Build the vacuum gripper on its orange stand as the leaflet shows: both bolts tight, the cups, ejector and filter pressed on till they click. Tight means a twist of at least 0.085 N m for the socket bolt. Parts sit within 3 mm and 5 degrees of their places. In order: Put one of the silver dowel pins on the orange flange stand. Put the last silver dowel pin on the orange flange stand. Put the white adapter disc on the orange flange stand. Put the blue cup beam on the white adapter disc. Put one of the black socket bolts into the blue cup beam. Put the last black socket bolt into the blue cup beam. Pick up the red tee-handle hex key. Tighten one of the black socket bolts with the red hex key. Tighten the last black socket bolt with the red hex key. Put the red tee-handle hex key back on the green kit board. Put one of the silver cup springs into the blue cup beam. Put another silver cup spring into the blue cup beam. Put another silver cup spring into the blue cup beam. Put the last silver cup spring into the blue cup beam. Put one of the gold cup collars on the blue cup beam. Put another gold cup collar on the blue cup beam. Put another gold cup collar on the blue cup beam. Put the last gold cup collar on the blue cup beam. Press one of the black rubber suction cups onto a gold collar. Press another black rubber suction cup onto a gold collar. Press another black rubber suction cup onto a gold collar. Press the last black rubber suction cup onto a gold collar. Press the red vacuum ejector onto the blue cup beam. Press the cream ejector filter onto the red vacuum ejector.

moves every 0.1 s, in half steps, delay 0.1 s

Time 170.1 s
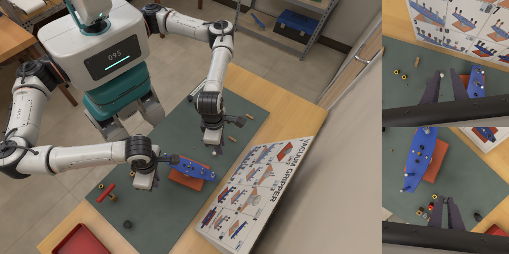C558 R472686312500600500487500401012e396621305 L531684344521598495480500402033e528619419

R555458574 L529536596500478502500
R553464572 L529536596502478502500
R548472567 L529536596502480500500
R532496544 L529536596502480500500
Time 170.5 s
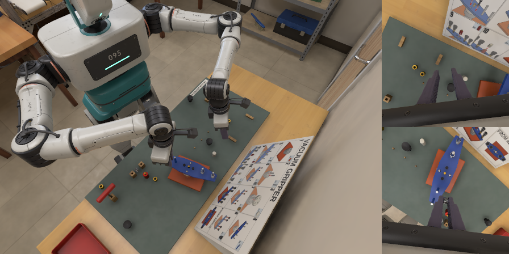C558 R484678328500600500487500401012e410617311 L537691365521598498496499400033e537622437

R515518519 L529534594502480502500
R503520503 L527538586502482502500
L525542576502484500500
L515542550502490500500
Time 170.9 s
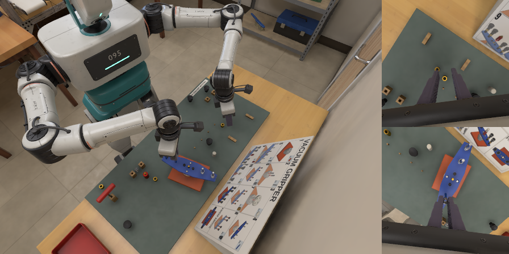C558 R487680332500600500487500401012e415617314 L543700384521598502510500400033e541626455

L506536519
L500522502
L500506498500500500500
R500500500
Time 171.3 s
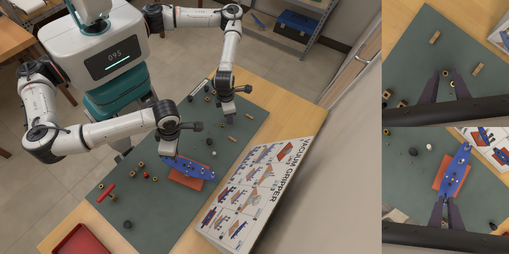C558 R487680332500600500487500401012e414617314 L545706389521598503513500401033e541629461

L500500500
hold
R500504500
R498508500
R498510500
R500510500
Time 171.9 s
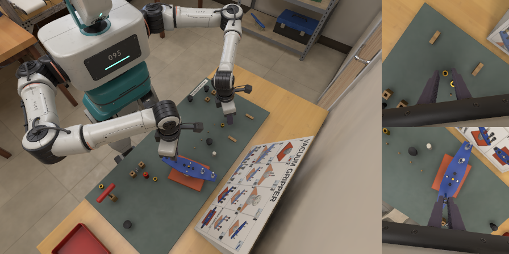C558 R487681332500600500487500401012e414618314 L545706389521598503513500401033e541629461

R500510500
R500510500
R500508500
R500510502
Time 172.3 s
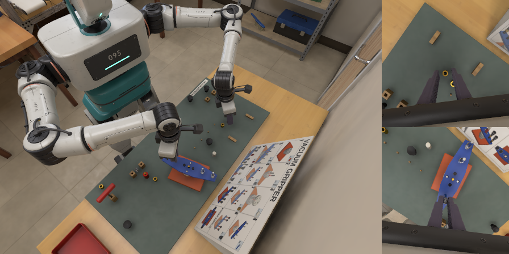C558 R487683332500600500487500401012e414619313 L545706389521598503513500401033e541629461

R500510500
R500510500
R500510500
R500510500
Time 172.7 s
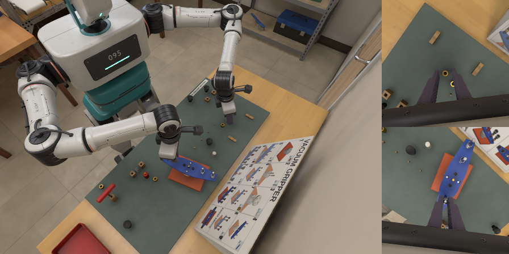C558 R487685332500600500487500401012e414620313 L545706389521598503513500401033e541629461

R500510500
R500510500
R500510500
R500510500
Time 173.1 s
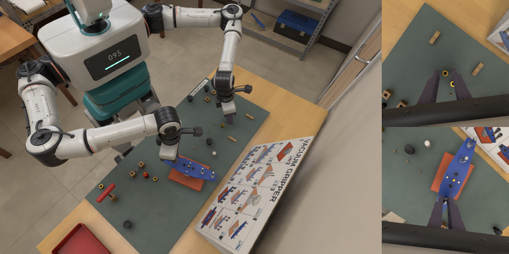C558 R487688332500600500487500401012e414621313 L545706389521598503513500401033e541629461

R500510500
R500510500
R500510500
R500510500
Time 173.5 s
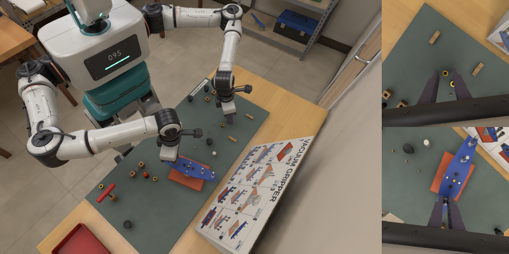C558 R487690332500600500487500401012e414622313 L545706389521598503513500401033e541629461

R500510500
R500510500e500498500
R500508500
R500508500
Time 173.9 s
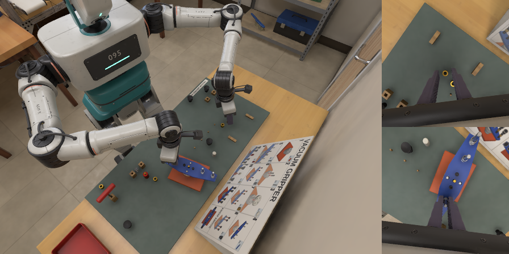C558 R487692332500600500487500401012e414623313 L545706389521598503513500401033e541629461

hold
hold
R500500500500500500514
hold
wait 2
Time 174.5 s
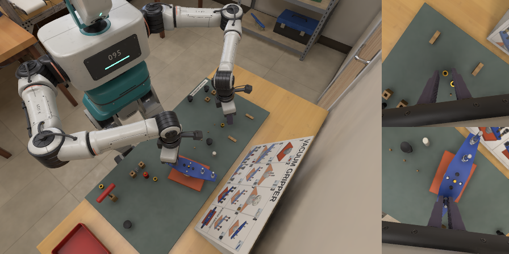C558 R487693332500600500487500401012e414623313 L545706389521598503513500401033e541629461

hold
hold
hold
R500486500
R500468500
